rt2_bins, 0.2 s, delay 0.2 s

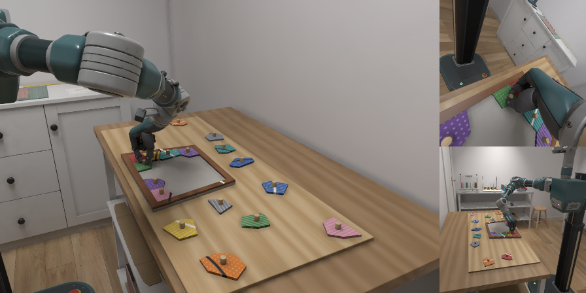R 384 -122 39, -2 0 -100, -52 85 1, 3, tips 15 33 125, 16 58 126, 7 43 70, -10 40 62, -21 39 56. Base. Camera 169 -1063 460, 41 83 -38, 90 -44 -1

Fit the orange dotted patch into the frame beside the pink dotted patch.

0 128 128 133 128 128 128 210 128 122 128 127 136 128 128 128 130 128 128 130 127 128 129 128 128 128
